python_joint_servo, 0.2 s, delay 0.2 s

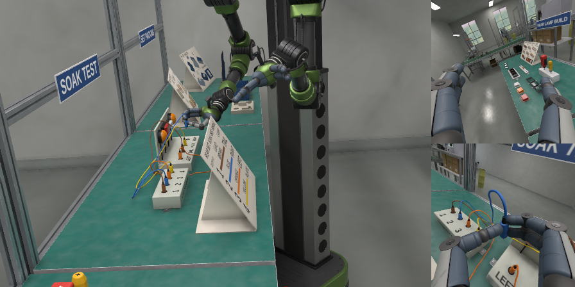R joints -27 -47 118 27 1 51, 361 -176 1015, 97 -21 -12, -16 -92 37, 4, tips 0 -9 125, 12 12 130, -12 12 130. L joints 31 0 131 34 -68 46, 572 464 1277, 81 58 -7, 50 -75 -43, 126, tips 0 75 145, 12 -74 147, -12 -74 147. Torso joints 758. Base. Camera 1466 1337 1556, -60 -73 -32, -75 66 -9
right.servo_j([-0.475, -0.826, 2.054, 0.463, 0.013, 0.892])
right.gripper.move(0.004)
right.move_thumb(0.000, -0.009, 0.125)
right.move_index(0.012, 0.012, 0.130)
right.move_middle(-0.012, 0.012, 0.130)
left.servo_j([0.546, 0.004, 2.292, 0.600, -1.193, 0.801])
left.gripper.move(0.126)
left.move_thumb(0.000, 0.075, 0.145)
left.move_index(0.012, -0.074, 0.147)
left.move_middle(-0.012, -0.074, 0.147)
torso.move(0.758)
base.move(0.000, 0.000, 0.000)

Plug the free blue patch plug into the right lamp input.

right.servo_j([-0.583, -0.943, 1.960, 0.385, 0.333, 0.994])
right.gripper.move(0.000)
right.move_thumb(0.000, 0.007, 0.115)
right.move_index(0.012, -0.002, 0.121)
right.move_middle(-0.012, -0.004, 0.121)
left.servo_j([0.545, 0.005, 2.290, 0.598, -1.192, 0.801])
